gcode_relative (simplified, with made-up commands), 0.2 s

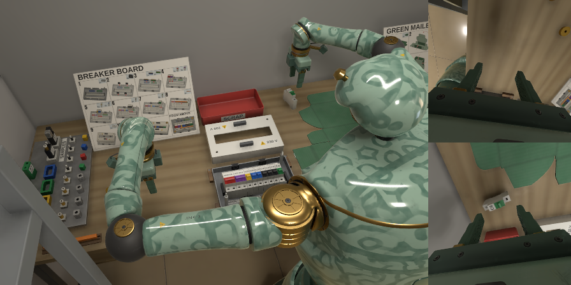R 638 -263 937, -1 0 -100, -96 29 1, 64. L 463 421 952, -1 -1 -100, 95 -31 0, 64. Base. Camera -158 508 1761, 60 -30 -74, -49 -87 -5

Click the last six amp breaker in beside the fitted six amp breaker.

T1 G91 G1 X7.5 Y-1.1 Z-22.1 A0.0 B0.0 C6.3 S64.1
T2 G91 G1 X2.6 Y7.3 Z0.0
